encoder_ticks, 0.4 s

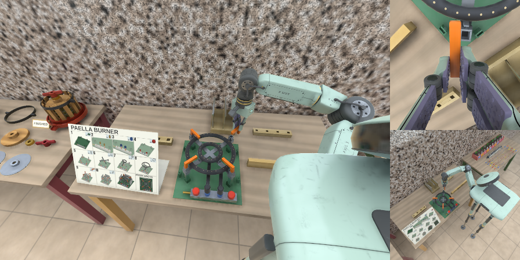R joints 32 113 -73 109 -63 98 -59, 602 200 195, 1 -1 -100, 63 78 0, 11. Torso joints 610. Base. Camera -10 300 785, 68 13 -72, 15 -99 -3
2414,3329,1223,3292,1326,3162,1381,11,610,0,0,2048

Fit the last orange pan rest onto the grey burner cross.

2357,3345,1210,3276,1340,3151,1468,0,610,0,0,2048
